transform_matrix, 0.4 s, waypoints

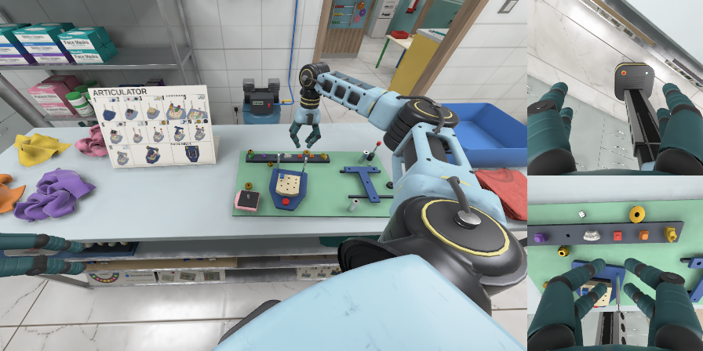R 488 -460 128, -12 9 -99, -57 -82 -1, 22, tips 18 -19 131, 19 19 131, -19 19 131, -19 -19 131. L 350 216 275, 0 0 -100, 0 -100 0, 112, tips 19 66 131, 19 -66 131, -19 -66 131, -19 66 131. Base. Head -33 50. Camera 118 -43 574, 54 -35 -76, -55 -84 0
right matrix: 0.812 -0.570 -0.123 0.488 -0.562 -0.822 0.093 -0.460 -0.154 -0.006 -0.988 0.128; gripper: 0.022; thumb: 0.018 -0.019 0.131; index: 0.019 0.019 0.131; middle: -0.019 0.019 0.131; ring: -0.019 -0.019 0.131
left matrix: 1.000 0.001 -0.001 0.350 0.001 -1.000 0.000 0.216 -0.001 0.000 -1.000 0.275; gripper: 0.112; thumb: 0.019 0.066 0.131; index: 0.019 -0.066 0.131; middle: -0.019 -0.066 0.131; ring: -0.019 0.066 0.131
base: 0.000 0.000 0.000
head: -0.580 0.868

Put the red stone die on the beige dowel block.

right matrix: 0.825 -0.554 -0.116 0.491 -0.549 -0.833 0.076 -0.469 -0.138 0.001 -0.990 0.043; middle: -0.019 0.018 0.131; ring: -0.019 -0.018 0.131
left matrix: 1.000 0.001 -0.001 0.350 0.001 -1.000 -0.001 0.216 -0.001 0.001 -1.000 0.275
